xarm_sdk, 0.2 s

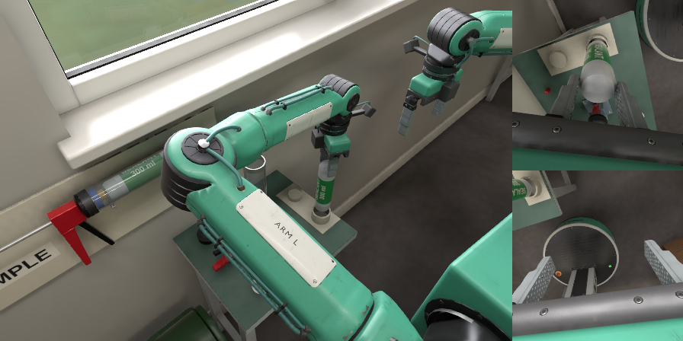R 431 -212 341, 0 1 -100, 0 -100 -1, 110. L 525 -22 230, 0 -1 -100, -92 39 0, 44. Base. Camera 98 443 844, 60 -36 -71, -55 -83 -5
right.set_servo_cartesian([431.1, -211.8, 341.1, -179.6, -0.1, 0.0])
right.set_gripper_position(850)
left.set_servo_cartesian([524.7, -22.4, 229.7, -179.8, -0.3, -113.0])
left.set_gripper_position(337)
base.move(0.0, 0.0, 0.0)

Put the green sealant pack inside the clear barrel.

right.set_servo_cartesian([431.3, -211.5, 341.0, -179.6, -0.1, 0.0])
left.set_servo_cartesian([527.4, -9.8, 273.8, -179.9, -0.3, -105.5])
left.set_gripper_position(310)
base.move(0.0, -0.1, 0.0)
